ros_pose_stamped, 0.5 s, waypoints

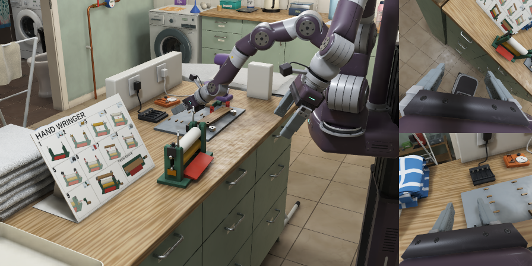R 664 -299 116, 77 -31 -57, -37 -93 0, 54. L 227 375 366, 49 -4 -87, 20 -97 16, 94. Base. Camera 224 1537 836, 17 -90 -40, -98 -19 0
right_pose: {position: {x: 0.6645, y: -0.2989, z: 0.1164}, orientation: {x: 0.869, y: -0.167, z: 0.458, w: 0.088}}
right_gripper: {position: 0.0543}
left_pose: {position: {x: 0.2273, y: 0.3748, z: 0.3656}, orientation: {x: 0.960, y: 0.118, z: 0.249, w: 0.054}}
left_gripper: {position: 0.0940}
base: {forward: 0.0000, left: 0.0000, turn_left: 0.000}

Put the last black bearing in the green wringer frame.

right_pose: {position: {x: 0.6669, y: -0.2979, z: 0.1153}, orientation: {x: 0.869, y: -0.166, z: 0.458, w: 0.088}}
left_pose: {position: {x: 0.2302, y: 0.3759, z: 0.3646}, orientation: {x: 0.960, y: 0.118, z: 0.249, w: 0.054}}
base: {forward: -0.0489, left: -0.0139, turn_left: 0.000}
